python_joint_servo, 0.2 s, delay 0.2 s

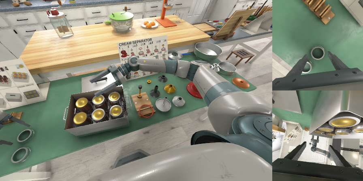R joints 64 34 -78 100 -46 39 -71, 543 79 212, -17 95 -26, -98 -18 0, 100. L joints 66 79 -83 104 -98 75 -102, 482 543 56, 0 0 -100, 79 -61 0, 90. Torso joints 694. Base. Camera 126 -22 652, 58 -20 -79, -32 -95 0
right.servo_j([1.114, 0.602, -1.367, 1.750, -0.803, 0.684, -1.233])
right.gripper.move(0.100)
left.servo_j([1.160, 1.385, -1.457, 1.821, -1.718, 1.307, -1.779])
left.gripper.move(0.090)
torso.move(0.694)
base.move(0.000, 0.000, 0.000)

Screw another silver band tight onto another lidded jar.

right.servo_j([1.114, 0.603, -1.366, 1.750, -0.803, 0.684, -1.233])
left.servo_j([1.122, 1.362, -1.474, 1.792, -1.740, 1.256, -1.779])
